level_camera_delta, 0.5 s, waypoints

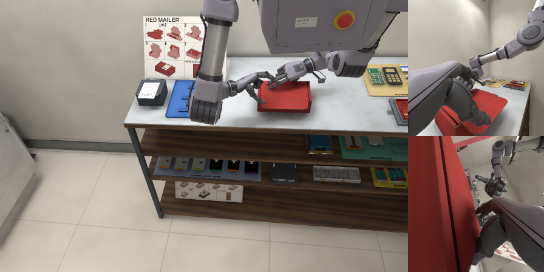R 249 927 1211, -66 70 28, -68 -41 -60, 96, tips 11 -11 123, 26 104 124, 5 104 125, -11 40 66, -27 38 59. L 182 847 1068, 81 58 -11, -49 55 -67, 83, tips 15 3 124, 25 -96 125, 5 -96 125, -11 -40 66, -27 -37 60. Base. Camera 987, -6 71 70, 100 9 0

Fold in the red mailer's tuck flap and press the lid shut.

R499506496500501501486t511506502i499485503m500500500r500500500l500500499 L507508473471470489501t500500500i500499500m500500500r500500500l500500500
